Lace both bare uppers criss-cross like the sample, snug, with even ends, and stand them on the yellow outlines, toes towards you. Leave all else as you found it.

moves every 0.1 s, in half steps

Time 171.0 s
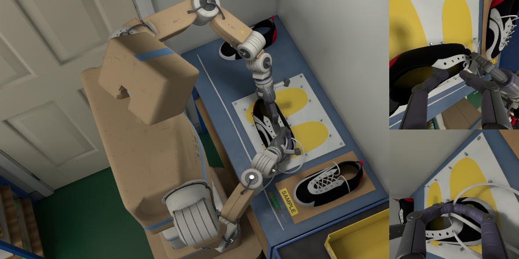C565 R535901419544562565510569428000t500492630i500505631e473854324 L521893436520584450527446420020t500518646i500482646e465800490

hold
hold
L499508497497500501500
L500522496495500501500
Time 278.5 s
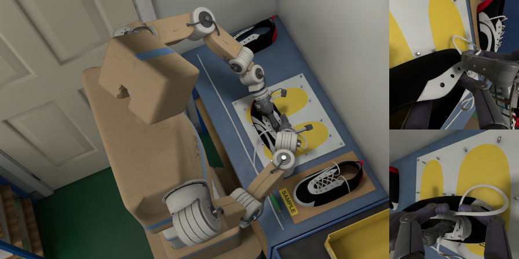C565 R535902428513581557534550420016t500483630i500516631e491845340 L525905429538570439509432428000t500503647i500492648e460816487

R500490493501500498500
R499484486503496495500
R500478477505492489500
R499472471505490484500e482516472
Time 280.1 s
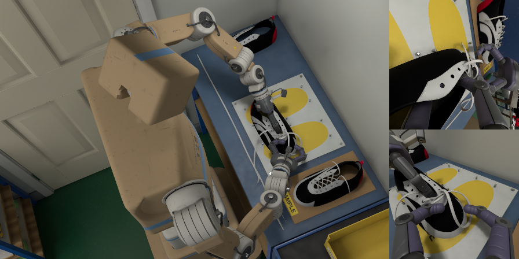C565 R535903415527546585592512464034t500475630i500525631e484852313 L525905429538570439509432428000t500503647i500492648e460816487

R497498501
hold
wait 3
R500498500
hold
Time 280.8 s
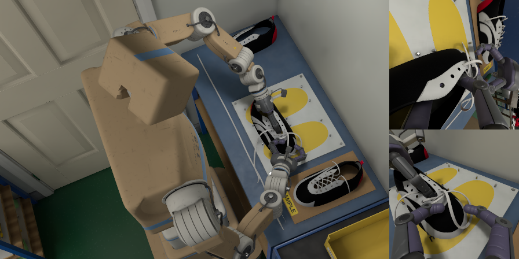C565 R535904415527546584592512463034t500475630i500525631e484852313 L525905429538570439509432427000t500503647i500492648e460816487

hold
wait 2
R498500499
R498502499
hold
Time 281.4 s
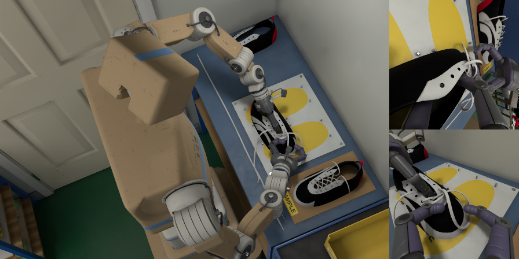C565 R535904416527546584592512463034t500475630i500525631e484852314 L525905429538570439509432427000t500503647i500492648e460816487

R498500499
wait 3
R497500498
Rt500499500
hold
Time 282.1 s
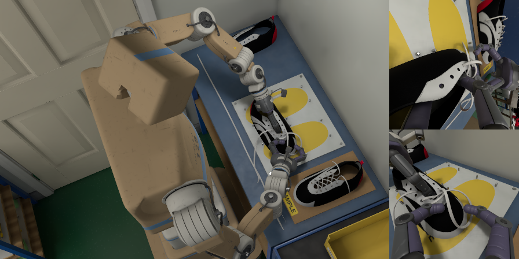C565 R535905416527546584592513463034t500475630i500525631e484852314 L525905429538570439509432427000t500503647i500492648e460816487

R498500499 L495494501501502503500
L492490505503502507500
Rt500500501 L490486508502500508500
R498500499 L490482508500496512500
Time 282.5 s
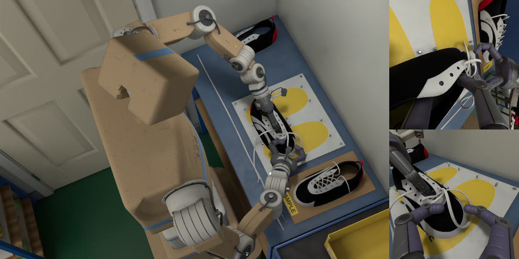C565 R535905416527546585592513463034t500474630i500525631e484852314 L524904430535572440512433427000t500503647i500492648e461814488

L490476505493490512500
L491474504487484511500
L493470500485482512500
L497468498488484516500
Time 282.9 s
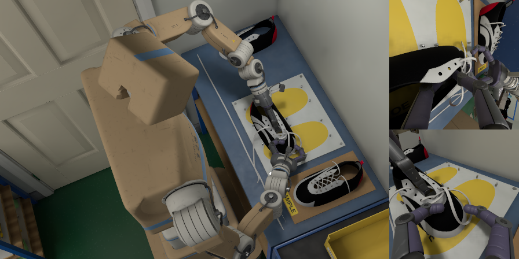C565 R535905416527546585592513464034t500474630i500525631e484852314 L523899431535570438524430433000t500503647i500492648e458812491

L504464493495488520500
L509460489501492522500
L510460483497488524500
L513462480487480525500
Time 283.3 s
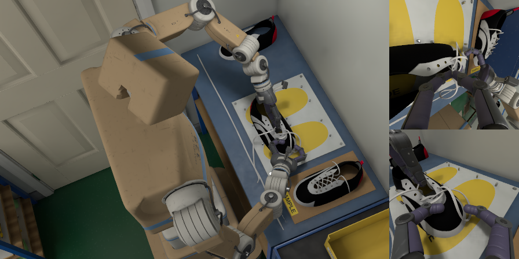C565 R535905416527546585592513463034t500474630i500525631e484852314 L524892429529574439540433438000t500503647i500492648e461807491

L513464475469464528500
L513466471452450529500
L514466469445446532500
L517464468445448537500
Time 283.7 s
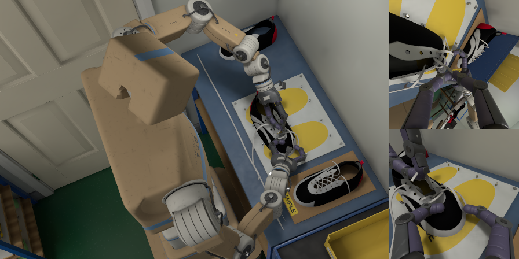C565 R535905416527546584592513463034t500474630i500525631e484852314 L527885423535562429569432475000t500503647i500492648e458813492

R498500499 L520464468446454542500
L520464468443458547500
L521462466437460553500
L521462466434462558500
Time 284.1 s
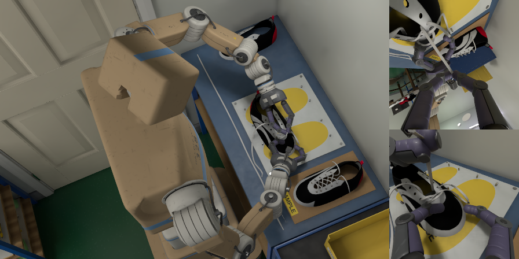C565 R535905416527546585592513463034t500474630i500525631e484852314 L532878417540544420589460522000t500503647i500492648e455820489

L520462463442468553500
L519464465453476542500
L516468463474488524500
L510474464490496508500
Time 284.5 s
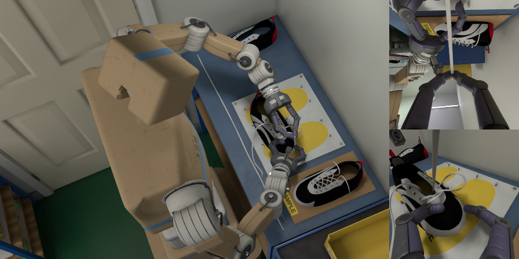C565 R535905416527546585592513463034t500474630i500525631e484852314 L536872411543530415590498544000t500503647i500492648e455825483

L506482475
hold
hold
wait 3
L497498501
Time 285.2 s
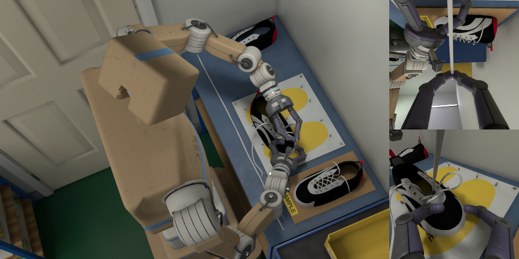C565 R535905416527546585592513463034t500474630i500525631e484852314 L537869407543530415589500545000t500503647i500492648e456825482

hold
L497498501
hold
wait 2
L502486489
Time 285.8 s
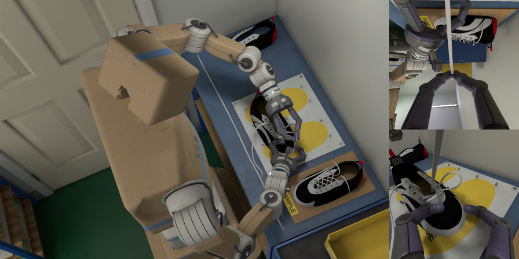C565 R535905416527546584592513463034t500474630i500525631e484852314 L537869407543530415589500545000t500503647i500492648e456825483

L507472481
R498500499 L513460471
L515454464
L517448461
